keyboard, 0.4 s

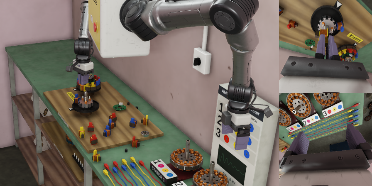R 337 758 1324, 0 100 0, 24 0 -97, 94. L -238 891 2053, 0 100 0, -72 0 69, 7. Base. Camera 1893, 1 42 91, 100 -4 0

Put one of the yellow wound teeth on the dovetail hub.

L> a12 f8 w57 e15 x7
